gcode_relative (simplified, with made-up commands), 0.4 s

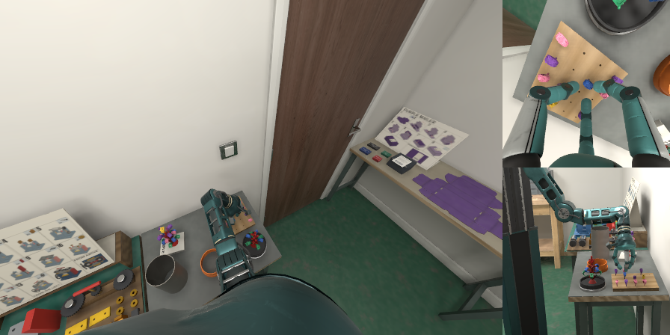R 460 252 76, 2 -2 -100, -80 59 -3, 27, tips 0 -22 152, 19 11 153, -19 11 153. Base. Head 20 47. Camera 105 27 880, 64 23 -73, 34 -94 0

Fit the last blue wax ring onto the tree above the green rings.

G91 G1 X0.8 Y-2.1 Z-11.8 A-0.5 B-0.2 C-1.8 S15.6
M100 (thumb) 0.0 3.2 -1.0
M100 (index) -4.5 -3.0 -1.9
M100 (middle) 4.7 -2.3 -2.0
